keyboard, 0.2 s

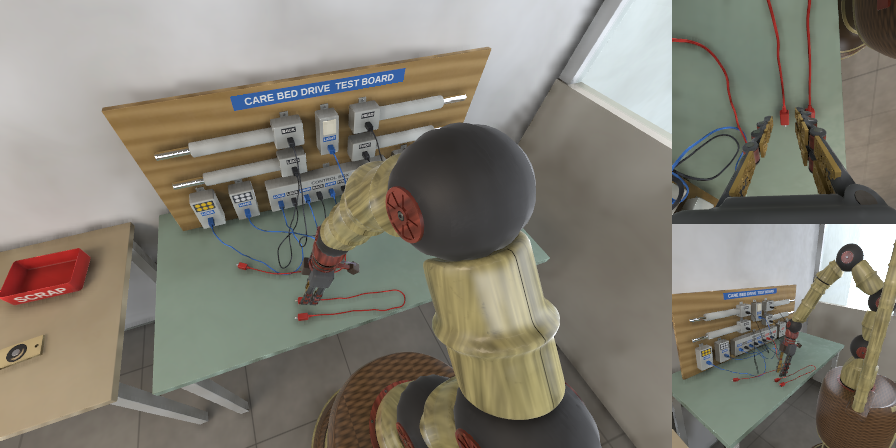R -75 791 369, -26 97 -1, 4 0 -100, 36. Base. Head -19 52. Camera 1652, 0 79 62, 100 0 0

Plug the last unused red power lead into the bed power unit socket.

> a5 f17
